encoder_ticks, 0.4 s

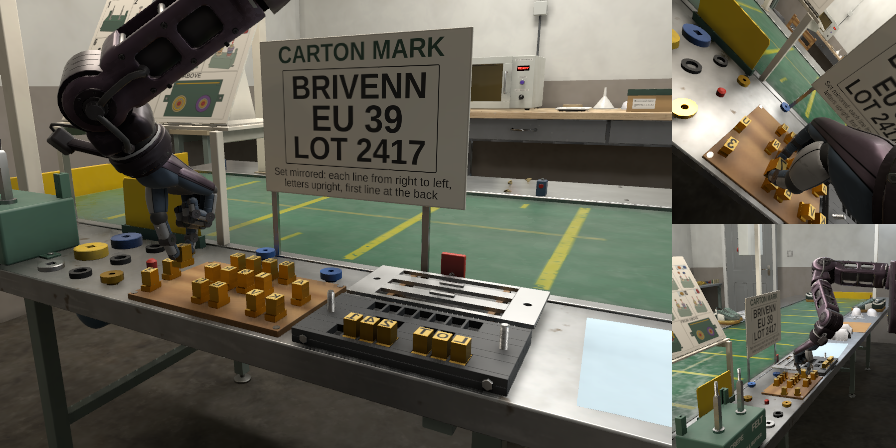R joints 98 -4 -122 116 -127 80 -50, 387 87 65, -2 -5 -100, 100 -1 -2, 5, tips 13 27 105, 13 51 106, 6 37 56, -9 35 49, -18 34 44. Torso joints 620. Base. Camera -54 -371 242, 84 48 -24, 49 -87 -1
3168,2008,658,3371,607,2962,1483,5,13,27,105,13,51,106,6,37,56,-9,35,49,-18,34,44,620,0,0,2048

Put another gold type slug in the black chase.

3263,2118,533,3507,600,2895,1483,0,14,34,103,14,43,103,6,37,56,-9,35,49,-18,34,45,619,0,0,2048
